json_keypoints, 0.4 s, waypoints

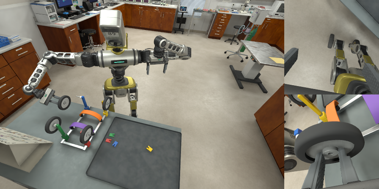R 225 -442 166, 14 82 -56, 80 -43 -41, 24. L 267 240 388, 0 0 -100, 0 -100 0, 110. Base. Camera 1003 -51 883, -71 19 -67, 22 97 5
{"right": {"points": [207.7, -540.3, 233.5, 207.0, -433.1, 175.3, 242.4, -451.8, 157.0]}, "left": {"points": [267.1, 240.2, 507.6, 267.1, 175.1, 387.7, 267.0, 305.1, 387.6]}, "base": [0.0, 0.0, 0.000]}

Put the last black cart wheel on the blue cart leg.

{"right": {"points": [162.6, -509.6, 229.7, 170.8, -407.7, 166.1, 186.8, -416.2, 157.7]}, "left": {"points": [267.1, 240.2, 507.9, 267.3, 175.0, 387.9, 267.1, 305.0, 387.8]}}
